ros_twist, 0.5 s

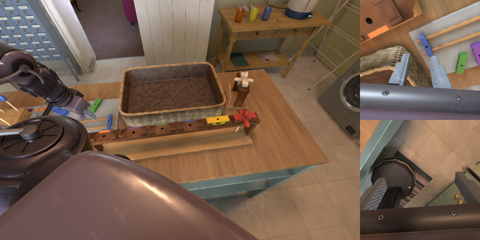R 495 -364 1176, 0 0 -100, 0 -100 0, 110. L 202 551 1060, 23 6 -97, -25 97 0, 32. Base. Head 36 54. Camera 114 46 1543, 47 35 -81, 59 -80 0

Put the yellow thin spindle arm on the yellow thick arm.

right_twist: {linear: {x: 0.000, y: 0.000, z: 0.000}, angular: {x: 0.00, y: 0.00, z: 0.00}}
right_gripper: {position: 0.110}
left_twist: {linear: {x: -0.151, y: 0.208, z: -0.069}, angular: {x: 0.05, y: -0.12, z: 0.53}}
left_gripper: {position: 0.032}
cmd_vel: {linear: {x: 0.000, y: 0.000}, angular: {z: 0.000}}
head: {pan: 0.00, tilt: 0.00}
